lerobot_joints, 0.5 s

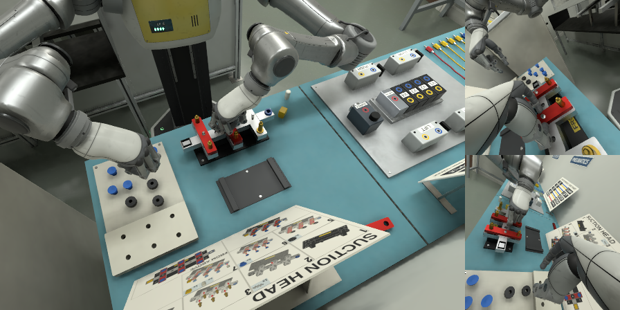R joints 66 61 -44 115 96 -70 -4, 607 -145 153, 0 0 -100, 34 94 0, 18, tips 15 27 134, 17 75 135, 7 47 80, -11 44 71. L joints 50 51 -40 135 79 -75 7, 492 79 67, 0 1 -100, -22 98 1, 10, tips 17 -33 122, 18 -70 122, 7 -49 68, -11 -47 60. Torso joints 629. Base. Camera 911 -21 642, -50 13 -86, 25 97 0
{"right_j1.pos": 66.4, "right_j2.pos": 61.2, "right_j3.pos": -44.2, "right_j4.pos": 115.1, "right_j5.pos": 95.7, "right_j6.pos": -70.2, "right_j7.pos": -3.8, "right_grip.pos": 18, "right_thumb_x.pos": 14.7, "right_thumb_y.pos": 26.6, "right_thumb_z.pos": 133.8, "right_index_x.pos": 16.6, "right_index_y.pos": 75.3, "right_index_z.pos": 135.1, "right_middle_x.pos": 6.7, "right_middle_y.pos": 46.6, "right_middle_z.pos": 79.7, "right_ring_x.pos": -10.6, "right_ring_y.pos": 43.8, "right_ring_z.pos": 71.2, "left_j1.pos": 50.3, "left_j2.pos": 51.3, "left_j3.pos": -40.3, "left_j4.pos": 135.2, "left_j5.pos": 78.6, "left_j6.pos": -75.4, "left_j7.pos": 7.0, "left_grip.pos": 10, "left_thumb_x.pos": 16.8, "left_thumb_y.pos": -32.7, "left_thumb_z.pos": 121.9, "left_index_x.pos": 18.3, "left_index_y.pos": -69.6, "left_index_z.pos": 122.5, "left_middle_x.pos": 6.9, "left_middle_y.pos": -48.8, "left_middle_z.pos": 67.7, "left_ring_x.pos": -10.8, "left_ring_y.pos": -47.0, "left_ring_z.pos": 60.3, "t1.pos": 629.1, "forward.pos": 0.0, "left.pos": 0.0, "turn_left.pos": 0.0}

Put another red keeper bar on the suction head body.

{"right_j1.pos": 66.4, "right_j2.pos": 61.2, "right_j3.pos": -44.2, "right_j4.pos": 115.1, "right_j5.pos": 95.7, "right_j6.pos": -70.2, "right_j7.pos": -3.9, "right_grip.pos": 18, "right_thumb_x.pos": 14.3, "right_thumb_y.pos": 26.8, "right_thumb_z.pos": 133.8, "right_index_x.pos": 16.5, "right_index_y.pos": 74.8, "right_index_z.pos": 135.0, "right_middle_x.pos": 6.6, "right_middle_y.pos": 46.8, "right_middle_z.pos": 80.0, "right_ring_x.pos": -10.6, "right_ring_y.pos": 43.1, "right_ring_z.pos": 70.5, "left_j1.pos": 50.8, "left_j2.pos": 51.5, "left_j3.pos": -40.0, "left_j4.pos": 135.4, "left_j5.pos": 79.1, "left_j6.pos": -75.6, "left_j7.pos": 7.3, "left_grip.pos": 17, "left_thumb_x.pos": 15.5, "left_thumb_y.pos": -25.9, "left_thumb_z.pos": 122.1, "left_index_x.pos": 17.3, "left_index_y.pos": -76.6, "left_index_z.pos": 122.7, "left_middle_x.pos": 7.0, "left_middle_y.pos": -48.1, "left_middle_z.pos": 67.8, "left_ring_x.pos": -10.7, "left_ring_y.pos": -47.0, "left_ring_z.pos": 60.3, "t1.pos": 629.1, "forward.pos": 0.0, "left.pos": 0.0, "turn_left.pos": 0.0}
